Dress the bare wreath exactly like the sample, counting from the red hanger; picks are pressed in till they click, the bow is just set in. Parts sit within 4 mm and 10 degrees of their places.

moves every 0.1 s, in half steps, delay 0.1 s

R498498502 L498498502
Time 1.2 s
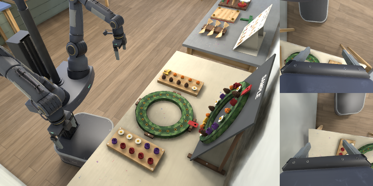C547 R403711380500600500530500595110e344629425 L455713539500600500530500595110e392627578

B503502499
B510506495
B520512489
B530519484
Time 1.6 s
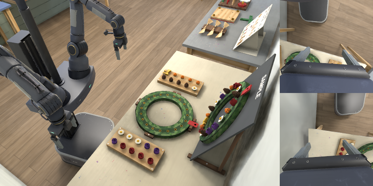C547 R404711380500600500531500595110e345629426 L458713539500600500531500595110e395627578

B539525480
B545528476
B551531473
B556534471
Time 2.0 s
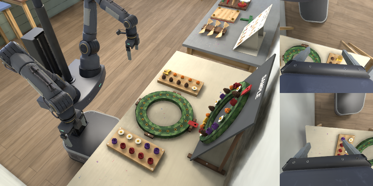C547 R416711381500600500537500593110e358629430 L479713537500600500537500593110e416627580

B560536469
B559536469
B557535469
B552532472
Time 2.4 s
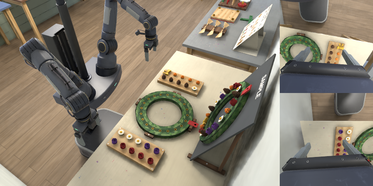C547 R432711382500600500545500589110e378629436 L509713531500600500545500589110e449627580

B548529475
B539524480
B532520483
B522514488
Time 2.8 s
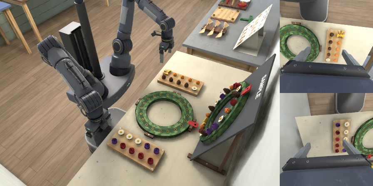C547 R444711382500600500551500586110e395629439 L531713525500600500551500586110e476627578

B511507494
hold
hold
R499510508500500500460 L508506497500500500460
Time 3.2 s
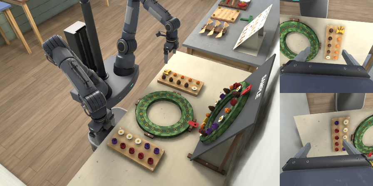C547 R447711381500600500552500585110e400629440 L535713524500600500552500585110e484627577

R504522521500500500460 L527520491500500500460
R504540537500500500460 L546538486500500500460
R502556547 L559550483500500498460
R502570553500500498460 L567562482500500498460
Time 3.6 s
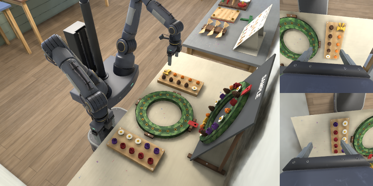C547 R447717386500600500553500585088e399629441 L542718521500600500553500585086e489628573

R501580557500500498465 L571572479500500500466
R501586555 L569578478
R502586549 L563580480498500498500
R501590544 L560588483
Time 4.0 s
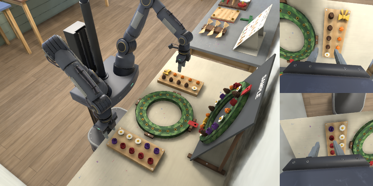C547 R448734397500600500553500585046e400629440 L556733517499600501552500585046e504633562

R500588536 L554588485
R498588530 L544590487
R499580522 L531584490
R498562514 L517564496
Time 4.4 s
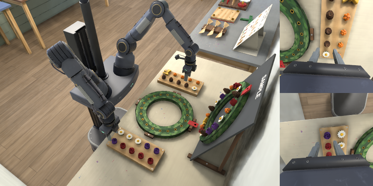C547 R448753404500600500553500585046e407632432 L567752513500600500552500585045e518643553

R499538506 L506540499
R498518504 L502520502
L500506502500502500500
hold
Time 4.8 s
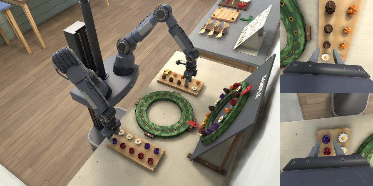C547 R448760405500600500552500585046e412635426 L569760513500600500553500585045e524648549

L498498500
hold
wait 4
R496516503
R494532503
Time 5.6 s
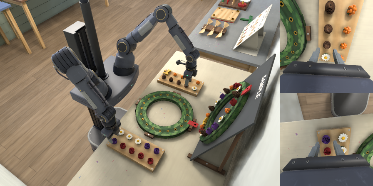C547 R448760405501600500553500585046e412635426 L569760513500600500553500585045e524648549

R494540503 L500498500
R498536502
R498528502
R500516500 L498498502
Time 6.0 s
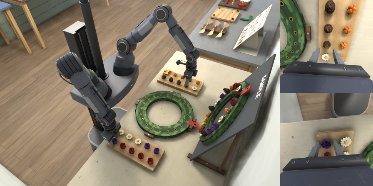C547 R448768405500600500553499585046e417638421 L569760513500600500553500585045e524648549

hold
hold
R498498502
R498498502500502500474
hold
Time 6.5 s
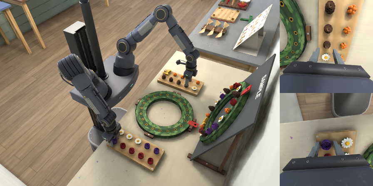C547 R448770405500600500553500585046e418640420 L569760513500600500553500585045e524648549

hold
hold
hold
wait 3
R500484502 L498496502
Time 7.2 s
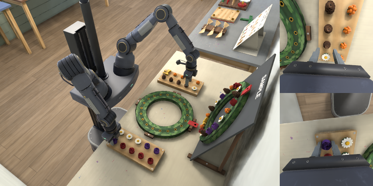C547 R448770405500600500553499585032e418640420 L569760513500600500553500585045e524648549

R500464502 L498494502
R500436502 L498490502
R507418505 L498486502
R542424519 L498482502
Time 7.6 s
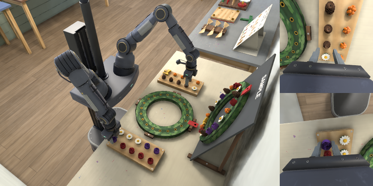C547 R448763405501600500553500585032e414636425 L569759513500600500553500585045e523648549

R578450534 L498482502
R602478543 L498486504500498500500
R607492545 L493488505
R609498548 L491496507
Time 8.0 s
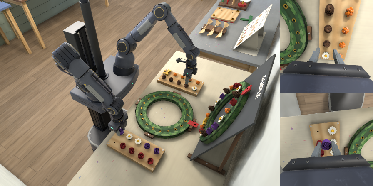C547 R461752411500600500553500585032e414633430 L568756513500600500553500585045e522646550

R607498547 L491504507
R609500548e578524489 L493512505
R607502547 L496514503
R600508542 L498514502
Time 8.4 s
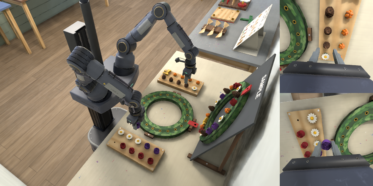C547 R484751420500600500553500585032e430637427 L567756514500600500553500585045e521645551

R588516537 L498514502
R559526525 L498510502
R531528514 L498506502
R509518505
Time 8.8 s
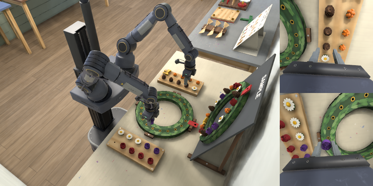C547 R502755427500600500553500585032e445643427 L567760514500600500553500585045e523647550

hold
hold
hold
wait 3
R496520500 L496516500
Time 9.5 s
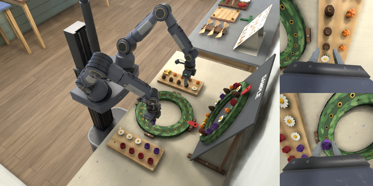C547 R504757428500600500553500585032e447644427 L567760514500600500552500585045e523647550

R496542500 L496534500
R496546500 L498544500
R498536500 L498540502
R498530502 L498526502
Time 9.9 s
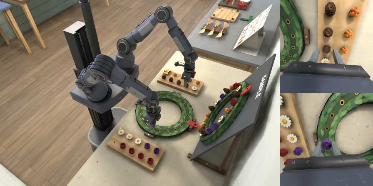C547 R504764428500600500553500585032e451647426 L567766514500600500553500585045e525650548

R498530502 L498514502500500498474
R498526502
R498518500
R498512500 L498498500
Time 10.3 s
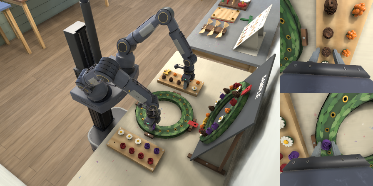C547 R504770428500600500553500585032e454650426 L567770514500600501553499585045e527652547

R498516500
hold
hold
hold
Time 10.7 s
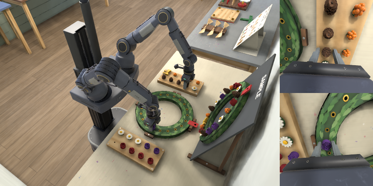C547 R504770428500600500553500585032e455650426 L567770514501600501553499585042e527652547

hold
hold
hold
R498508500 L498484500
R498502500500498500514 L498464500
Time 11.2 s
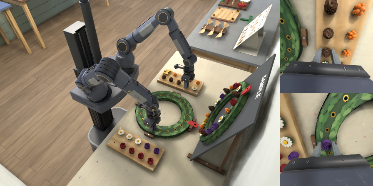C547 R504770428500600500553500585032e455650426 L567770514500600501553499585030e527652547

R498500500 L496434500
R498498500500500500500 L491416495
R498496502 L470424468
R498492502 L445448441
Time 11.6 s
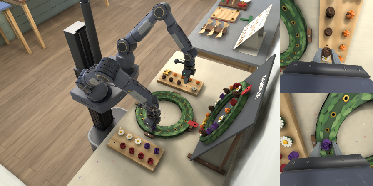C547 R504770428500600500553500585045e454650426 L566756513501600500552499585030e521646550

R498484500 L429472423
R498472500 L423490418
R498452502 L420498414
R497436496 L418500411
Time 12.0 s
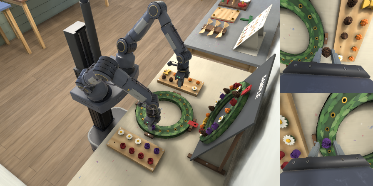C547 R504766428500600500553500585046e453648426 L551751497501600501553499585030e515641545

R496440469 L422500414
R493456441500502500500 L420500414
R492478420500506500500 L422500416
R491490412500508500500 L420498414
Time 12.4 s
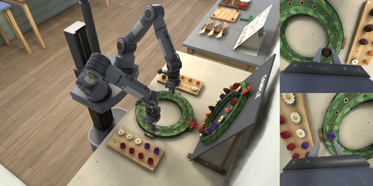C547 R503755420500600500554500584046e445644426 L535751479501600501552499585030e510640533

R491498410500506500500 L422498414e479512445
R491500412500506500500 L424498416
R493500412500506500500 L422500414
R493498412500506500500e494526465 L422500416
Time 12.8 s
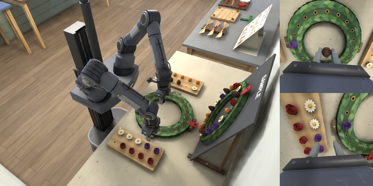C547 R501755401500600501558499581046e442647420 L519751461501600501552499585030e504642521

R491498412498506500500e496528465 L422500416
R490500414498508500500e498530468 L422500416
R494508421498508500500 L427508423
R494518431500506500500 L436518432
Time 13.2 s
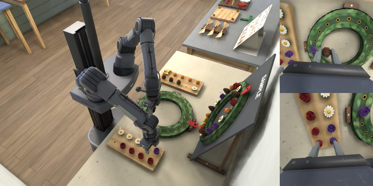C547 R499755383500600500562499578046e440652413 L502752444501600501552499585030e497646508

R495522455500504500500 L459526457
R497522477498504500500 L478528479
L493518495
R500502502
